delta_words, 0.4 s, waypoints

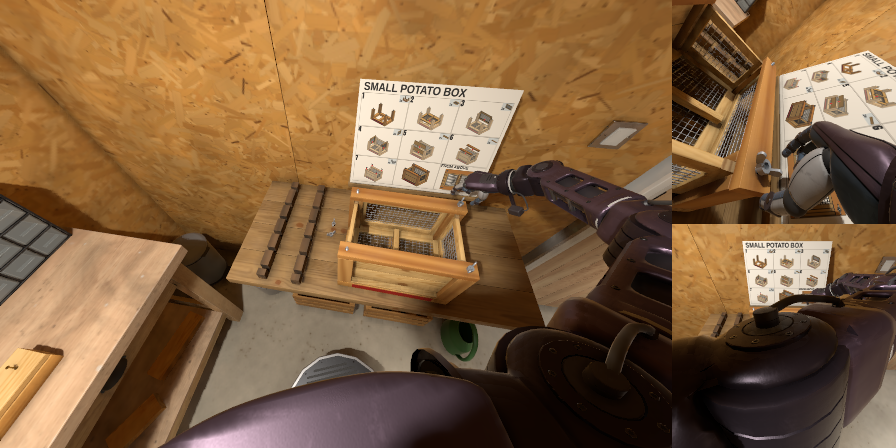R 387 510 463, 3 97 25, -82 -12 56, 33, tips 13 9 105, 13 71 106, 5 37 59, -8 34 52, -18 33 47. Base. Head -11 54. Camera 752, 0 81 58, 100 0 0

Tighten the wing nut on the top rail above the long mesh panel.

R left 2 near 3 tipnear 3 open 1t500499500i500499500m500500503r500500502l500500502 B500500500
